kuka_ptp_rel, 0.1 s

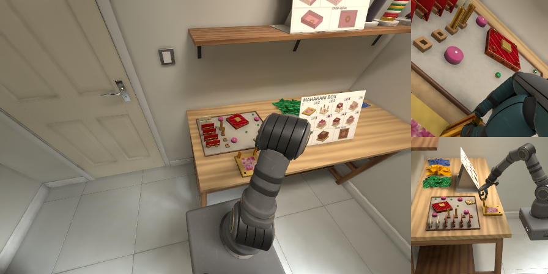R joints 25 24 -26 114 62 41 -89, 402 -245 72, -7 11 -99, 100 -5 -8, 3, tips 13 28 104, 13 49 106, 6 37 53. Torso joints 511. Base. Camera 16 141 681, 65 -15 -75, -23 -97 0

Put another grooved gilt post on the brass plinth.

PTP_REL {A1 0.82, A2 -1.16, A3 1.13, A4 2.43, A5 4.29, A6 -1.88, A7 -5.47}
GRIP(0.0)
